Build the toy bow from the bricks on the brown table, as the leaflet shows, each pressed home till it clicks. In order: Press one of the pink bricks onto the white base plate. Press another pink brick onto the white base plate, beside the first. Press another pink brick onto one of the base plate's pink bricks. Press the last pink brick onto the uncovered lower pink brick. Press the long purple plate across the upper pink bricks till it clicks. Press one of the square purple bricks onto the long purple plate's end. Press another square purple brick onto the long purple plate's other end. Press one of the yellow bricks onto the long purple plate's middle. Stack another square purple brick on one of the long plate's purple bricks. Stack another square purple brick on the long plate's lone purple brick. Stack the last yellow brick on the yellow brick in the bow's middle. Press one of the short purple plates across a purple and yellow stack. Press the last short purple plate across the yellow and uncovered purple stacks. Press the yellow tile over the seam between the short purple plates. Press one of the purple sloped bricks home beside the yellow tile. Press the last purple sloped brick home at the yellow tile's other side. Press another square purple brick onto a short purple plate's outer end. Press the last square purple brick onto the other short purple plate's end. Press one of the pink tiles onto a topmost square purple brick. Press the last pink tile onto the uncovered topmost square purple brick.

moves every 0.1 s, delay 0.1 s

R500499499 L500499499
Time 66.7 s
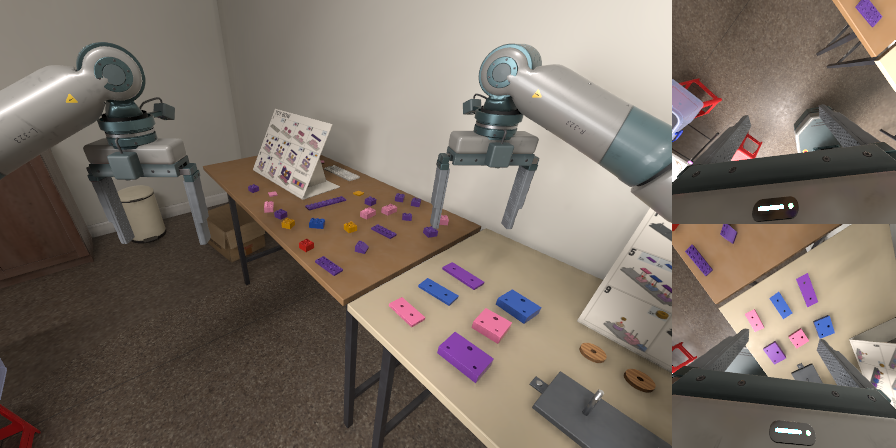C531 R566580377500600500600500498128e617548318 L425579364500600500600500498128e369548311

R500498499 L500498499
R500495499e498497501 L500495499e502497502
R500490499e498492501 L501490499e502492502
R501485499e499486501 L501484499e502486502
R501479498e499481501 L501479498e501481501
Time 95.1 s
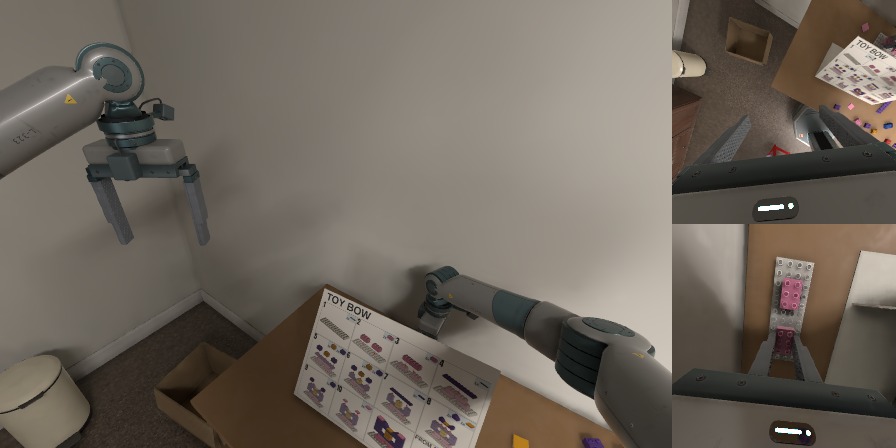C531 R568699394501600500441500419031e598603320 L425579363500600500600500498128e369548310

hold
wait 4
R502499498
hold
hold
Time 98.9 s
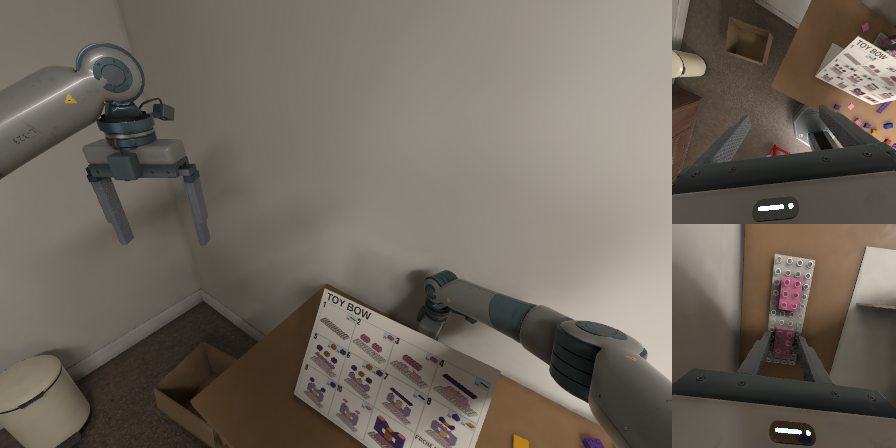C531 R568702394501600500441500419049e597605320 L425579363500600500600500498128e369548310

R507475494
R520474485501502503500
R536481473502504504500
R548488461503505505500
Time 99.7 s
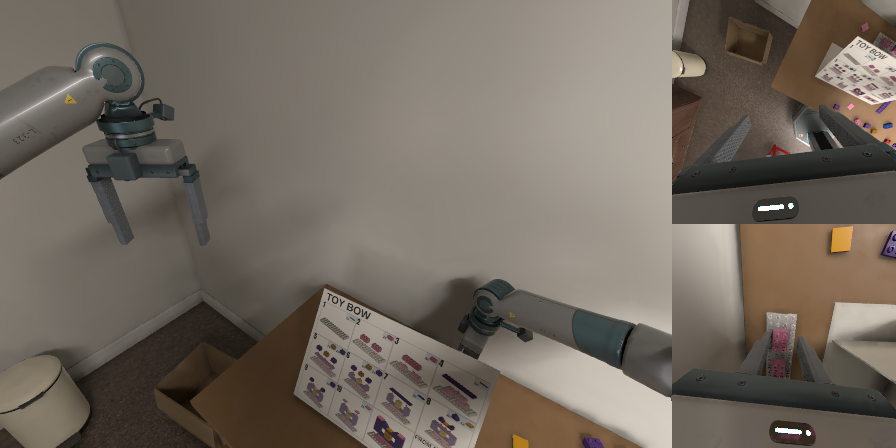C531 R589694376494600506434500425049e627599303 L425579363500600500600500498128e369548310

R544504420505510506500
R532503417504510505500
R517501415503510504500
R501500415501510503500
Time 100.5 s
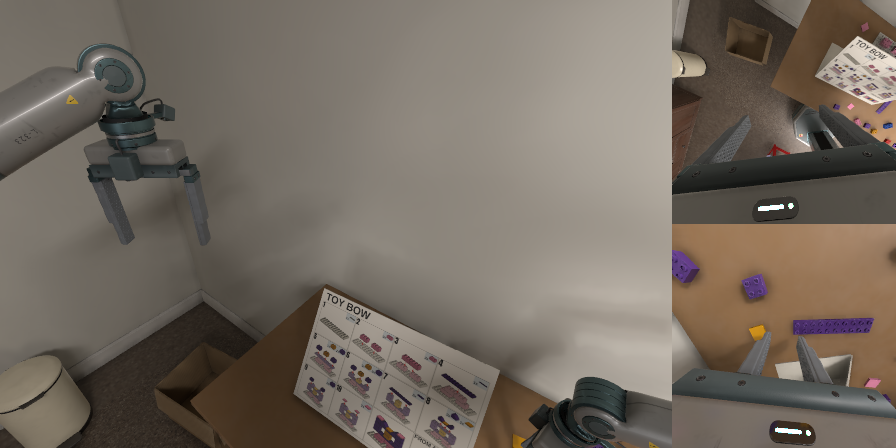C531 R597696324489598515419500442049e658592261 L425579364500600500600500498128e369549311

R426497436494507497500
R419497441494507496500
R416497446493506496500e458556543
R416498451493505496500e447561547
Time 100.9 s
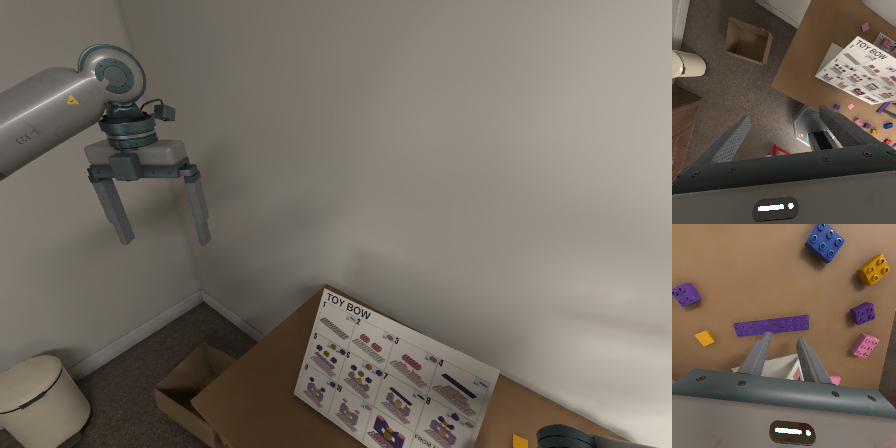C531 R573695303494599510414500448049e653601264 L425579364500600500600500498128e369549311

R421499457493504497500e439559547
R427501462494504497500e435556541
R439503470495503497500
R453506477496502498500
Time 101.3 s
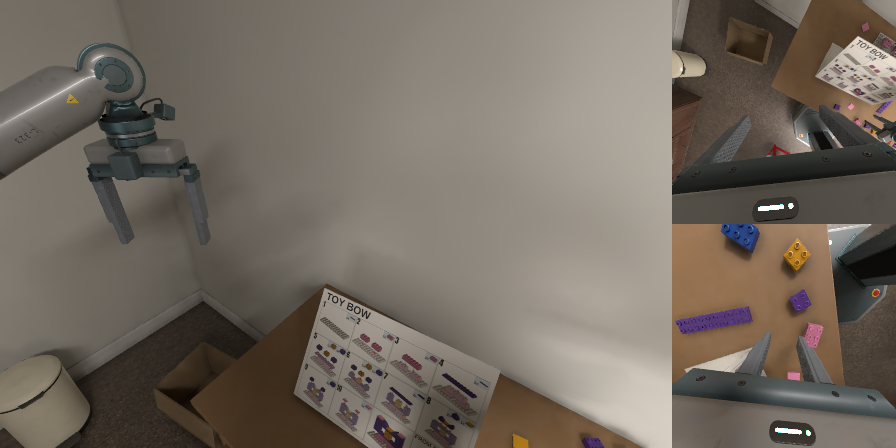C531 R547695289498600503412499453049e635620278 L425579364500600500600500498128e369548311

R469506485
hold
hold
R499500498
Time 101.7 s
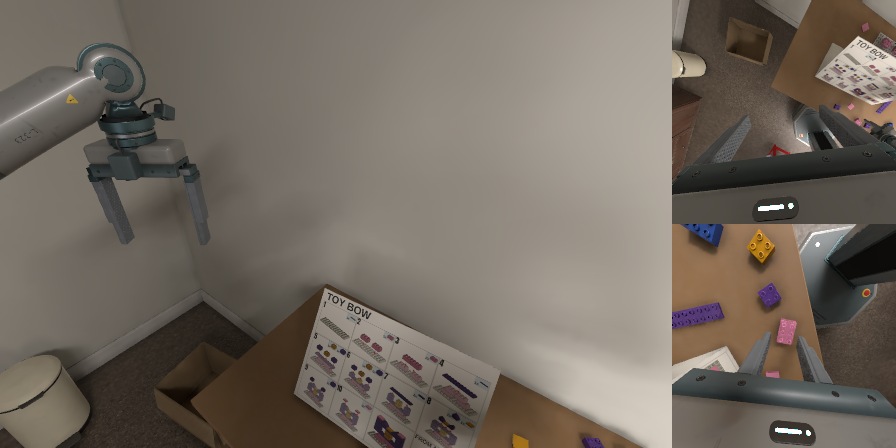C531 R537696285499600500411499454049e622630284 L425579364500600500600500498128e369548311

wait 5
R500500500
hold
hold
R500500499
hold
hold
R502503494500504500500
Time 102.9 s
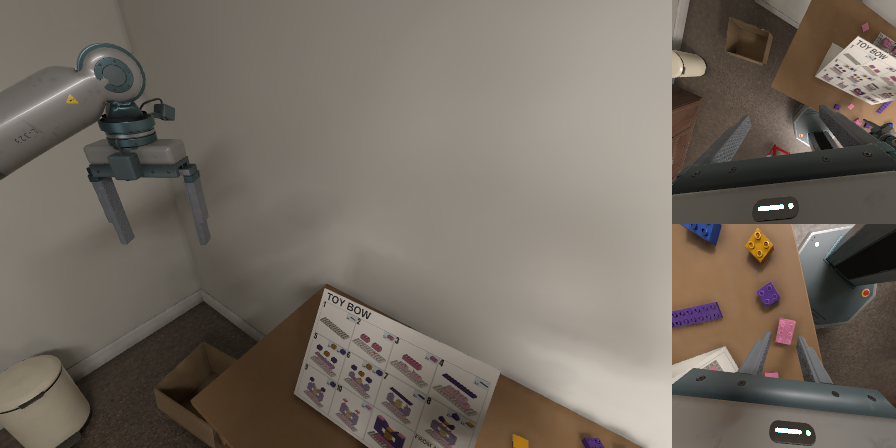C531 R536697285499600500411499454049e622631284 L425579364500600500600500498128e369548311

R503506491500506500500
R503512491
R502515495500503500500
R501516497
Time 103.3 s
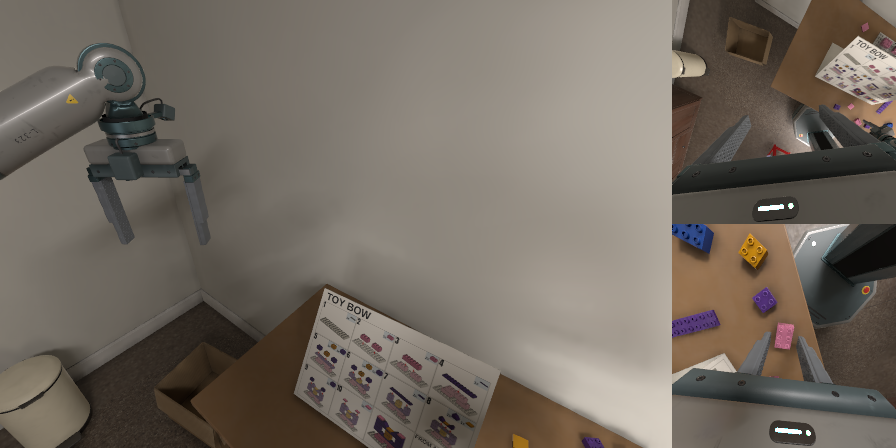C531 R537699283499600500409499459049e622632282 L425579364500600500600500498128e369548311

R500513498
hold
hold
hold
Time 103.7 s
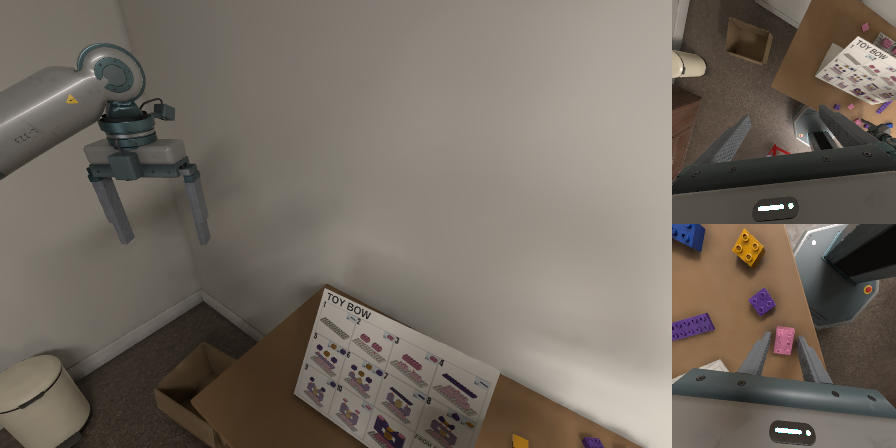C531 R537703282499600499409499459049e622634280 L425579364500600500600500498128e369548311

hold
R501500499500500500460
R501500499500500500460
R501500499500500500460
R500499499500500500490
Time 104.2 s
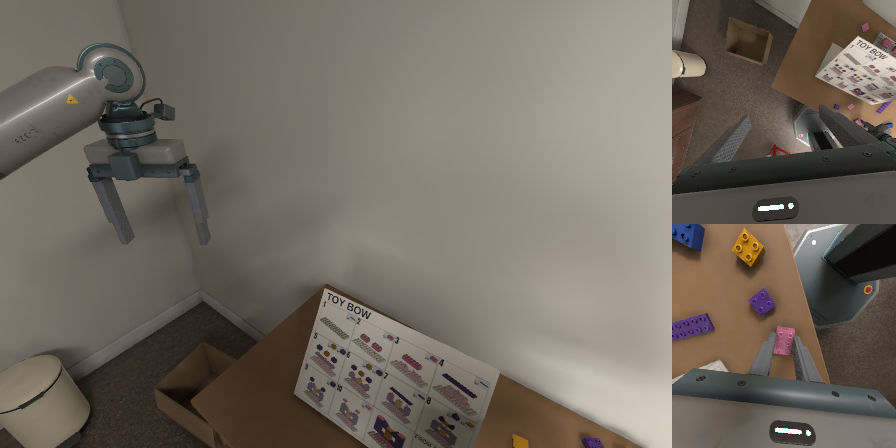C531 R537703282499600499409499459031e622634279 L425579364500600500600500498128e369548311

R500492499500500500490
R500479499500500500490
R507468504501499500500
R519464512501496500500
R533466522502492500500e533460507
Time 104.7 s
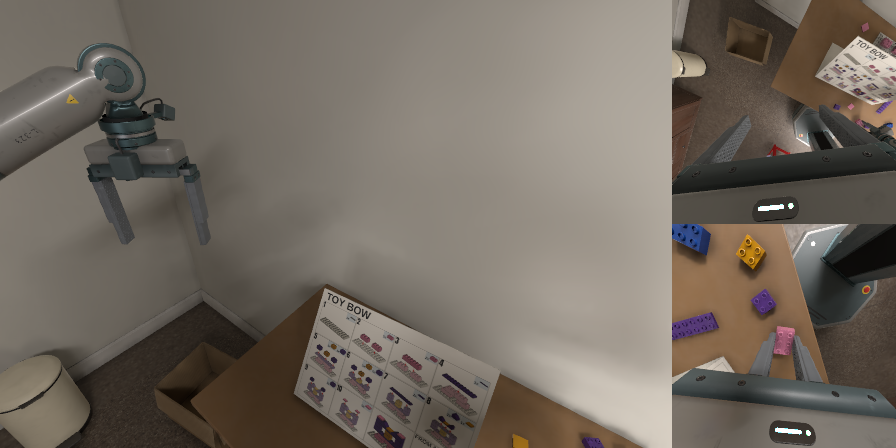C531 R538698283499600500409499459030e623632281 L425579364500600500600500498128e369548311

R547469531502489501500e547447499
R557471540503487502500e555437489
R564473547504485502500e558432480
R569476554504483503500
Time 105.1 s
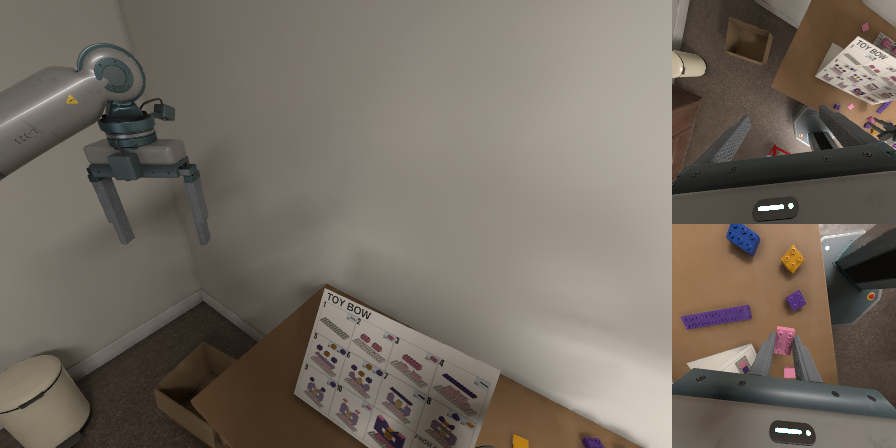C531 R551688292498600502414499449030e636617281 L425579364500600500600500498128e369548311

R571479559504482503500
R570481565504482503500
R568484570504482503500
R563488574504482503500
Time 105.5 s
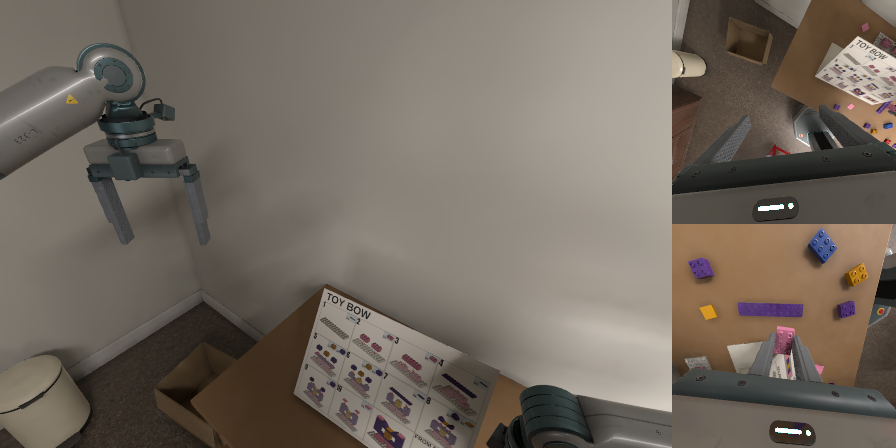C531 R573681311494600505426499433030e652596271 L425579364500600500600500498128e369548311

R558492578503482503500
R549498580503484502500
R539504581502486501500e483502534
R525511579501489499500
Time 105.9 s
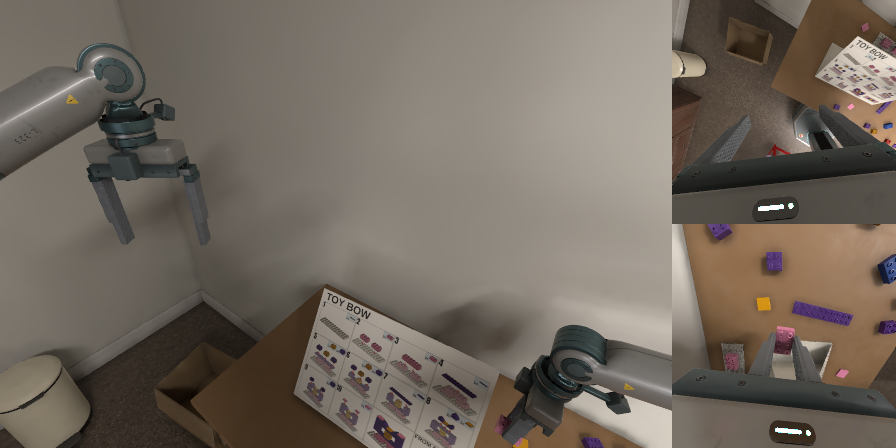C531 R593678336489599506440498420030e655588270 L425579364500600500600500498128e369548311

R510515577500492497500
R493519572499496495500
R477522566498500494500
R465523559498503493500
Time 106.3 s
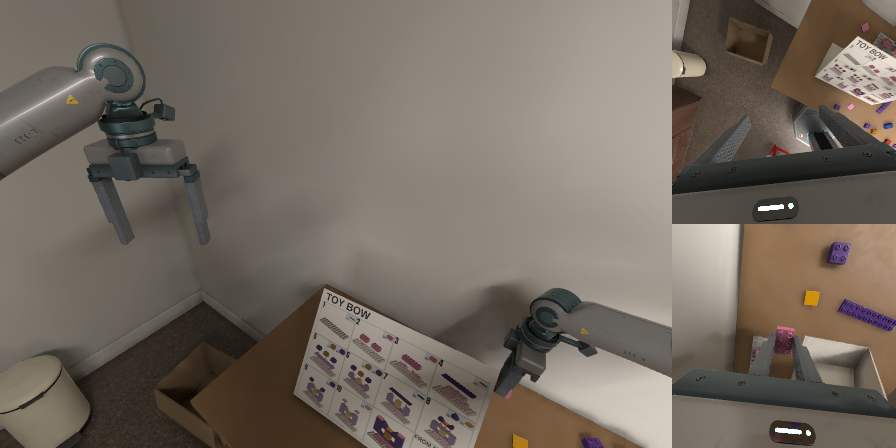C531 R599683362489599504449498414030e645592286 L425579364500600500600500498128e369548310

R457523551498505492500
R457520540498506493500
R462516529498506494500
R473512518
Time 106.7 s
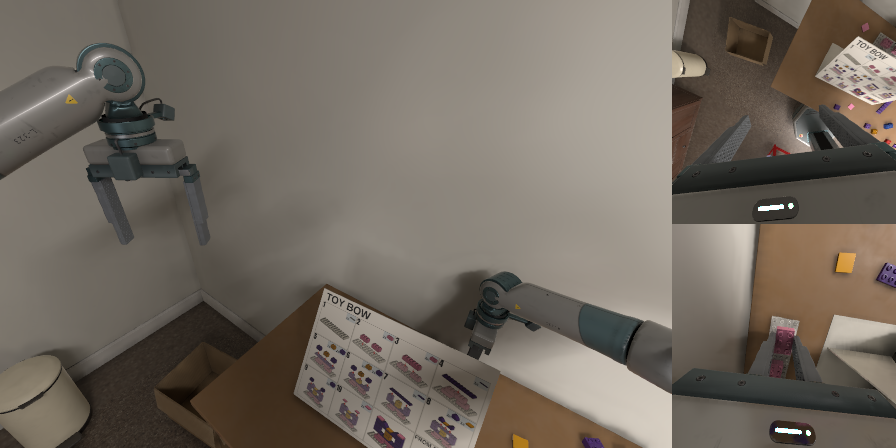C531 R588691380496600501445499417030e625599305 L425579363500600500600500498128e369548310

R484511508
R494509502500501499500
hold
hold
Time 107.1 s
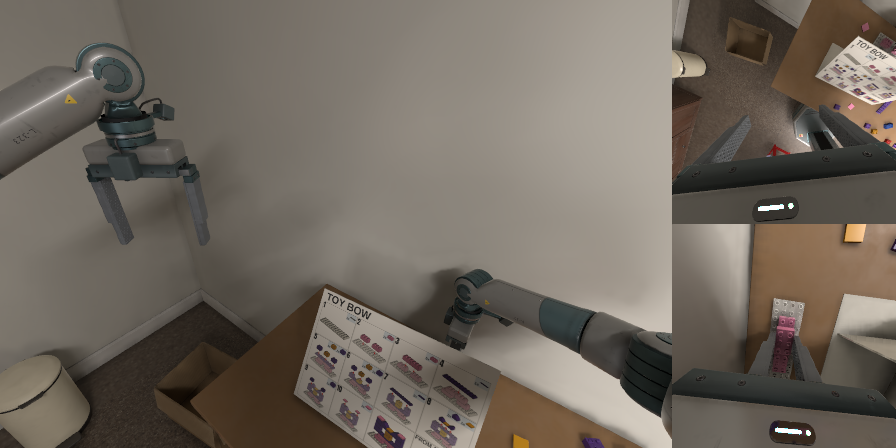C531 R581695385499600500442500419030e616601311 L425579363500600500600500498128e369548310

hold
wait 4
R499498499
hold
hold
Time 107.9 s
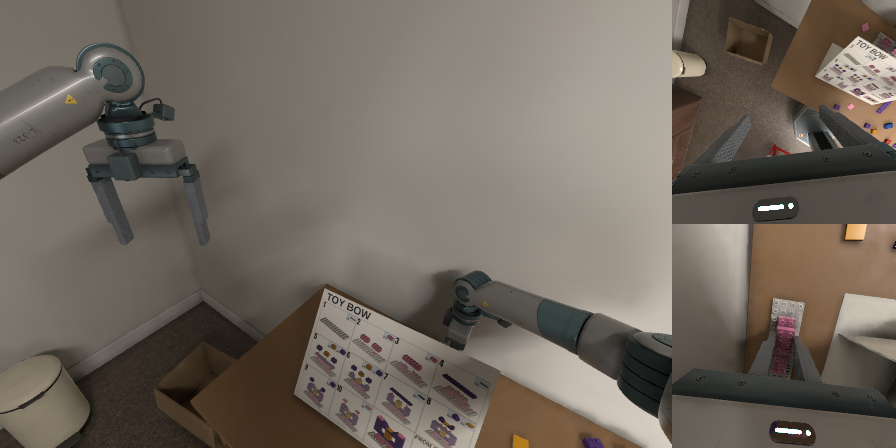C531 R581695385500600500442499419030e616602311 L425579363500600500600500498128e369548310

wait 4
R500500498
R499501498
R500503499
R500509499
R500514499
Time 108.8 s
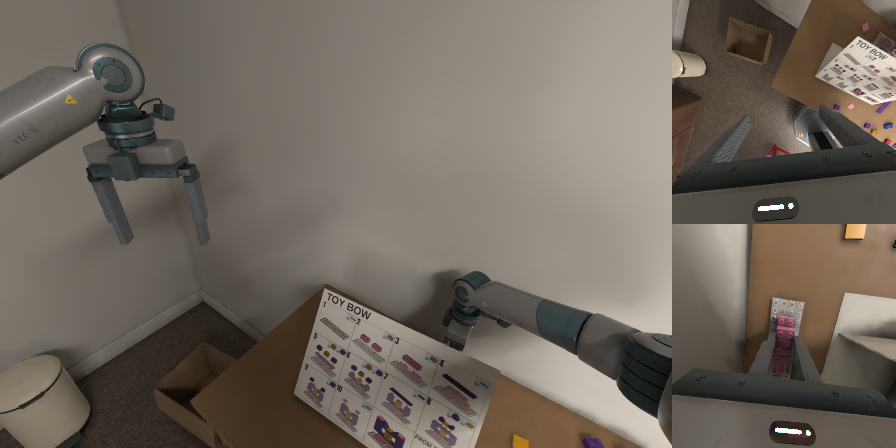C531 R581696385500600500442499419030e615602311 L425579363500600500600500498128e369548310

R500513499
R500510498
R500505498
R500501498
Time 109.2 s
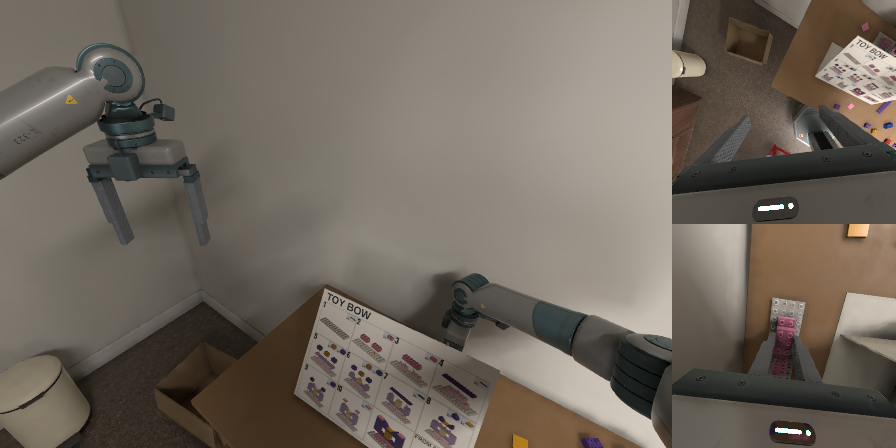C531 R581698386500600500442500419030e614603313 L425579364500600500600500498128e369549311

R500500498
hold
hold
hold
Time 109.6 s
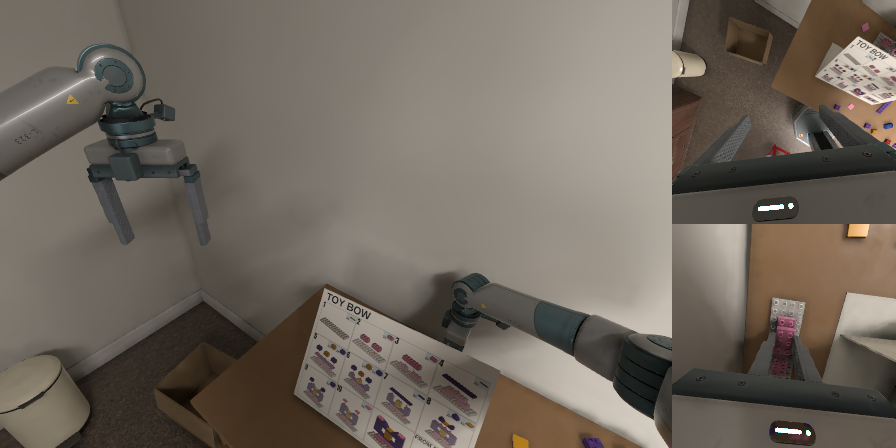C531 R581697385500600500442500419030e615603311 L425579364500600500600500498128e369548310

hold
hold
R500500499500499500518
hold
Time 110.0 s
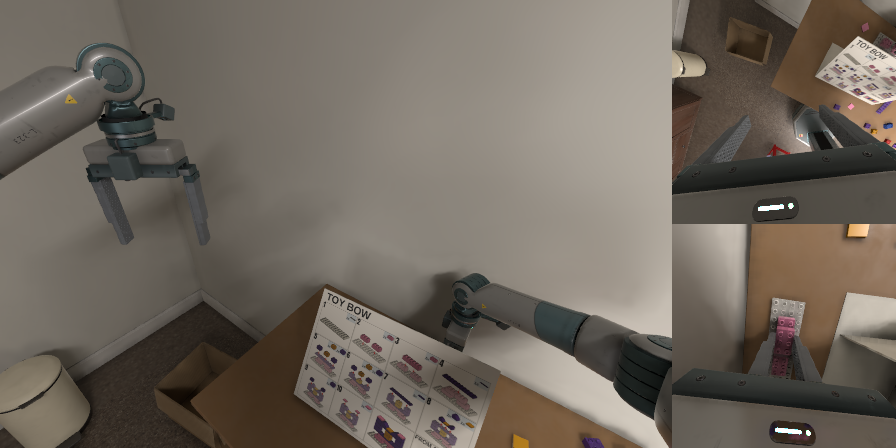C531 R581697385500600500442500419030e615603311 L425579363500600500600500498128e369548310

hold
hold
R500492498
R500482498
R506474495
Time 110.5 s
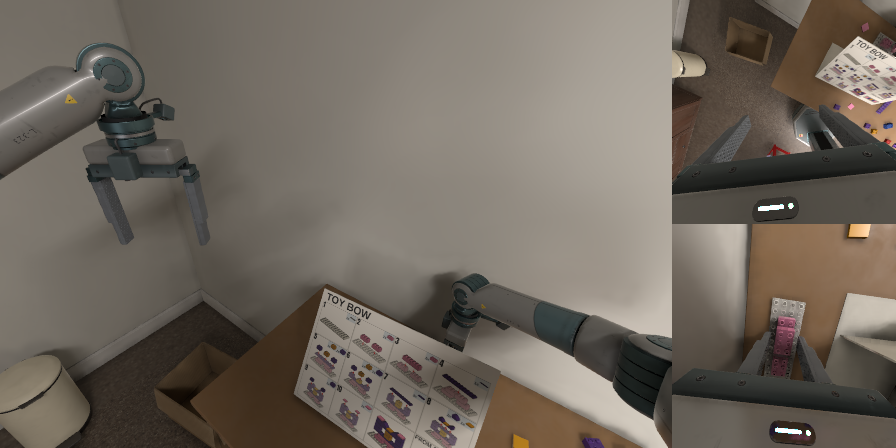C531 R581697385500600499442499418048e615603311 L425579363500600500600500498128e369548310

R515474487501498500500
R528479477500495499500
R539485468500492500500
R549490461500490500500
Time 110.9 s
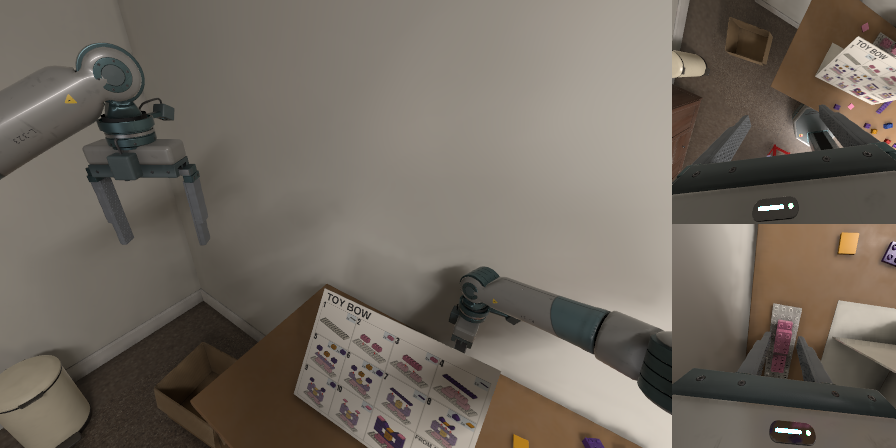C531 R585690382500600500444501417048e622599308 L425579363500600500600500498128e369548310

R557494454500489500500
R563497449499488500500
R568499445499487500500
R572501443499486501500e545482446
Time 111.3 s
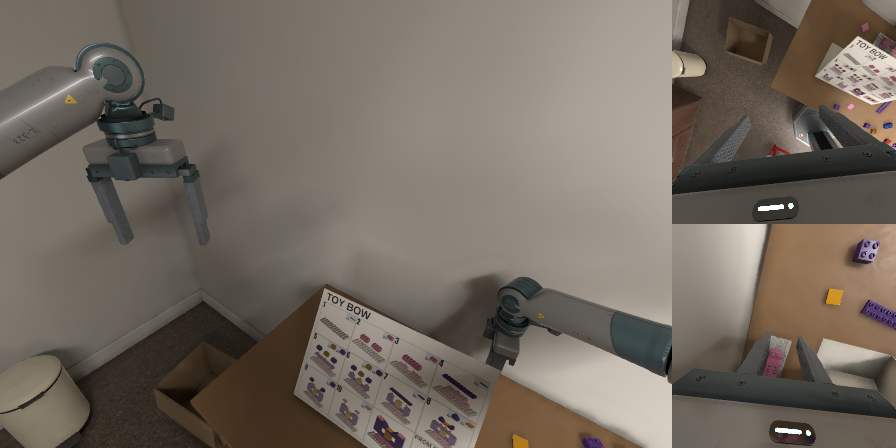C531 R602687368501600501454501411048e638595294 L425579363500600500600500498128e369548310

R575503440499486500500
R576504439499485500500
R576505438500485500500
R576506438500485500500
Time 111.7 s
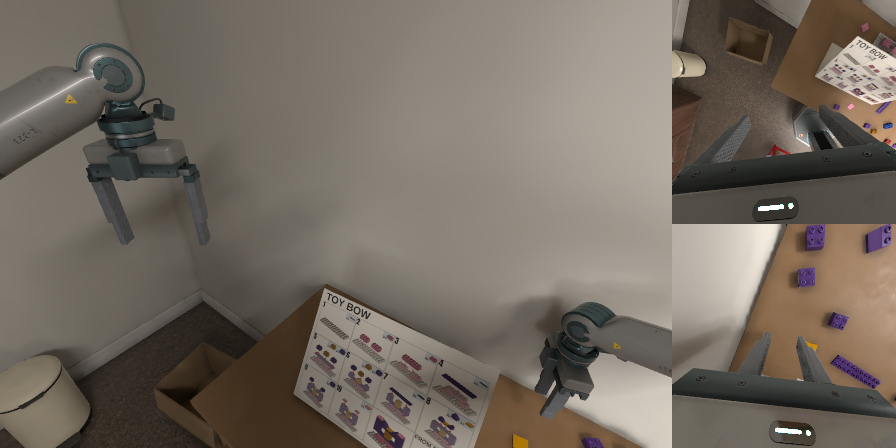C531 R626688349501600500470500405048e653588275 L425579364500600500600500498128e369548310

R576507439500485500500
R574507441500485500500
R572508442499486500500
R568508445500487500500
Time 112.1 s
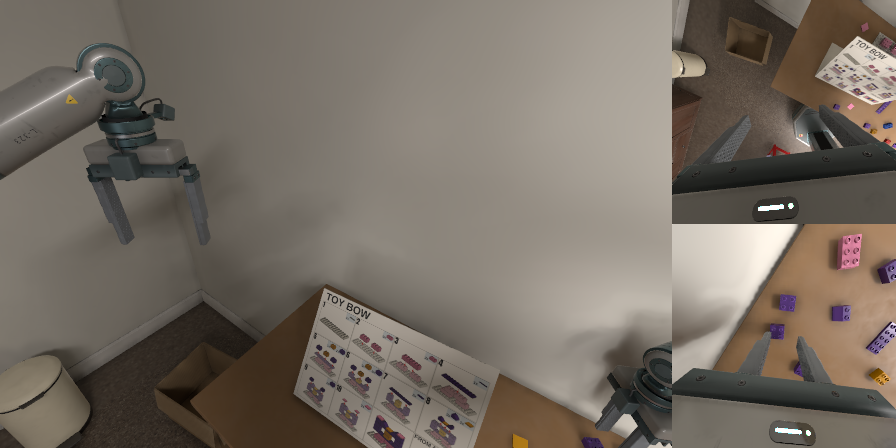C531 R651691330500600500487500401048e661582255 L425579364500600500600500498128e369548311

R564508448500487500500
R558508453500488500500
R551507459500490499500
R542507467500492499500
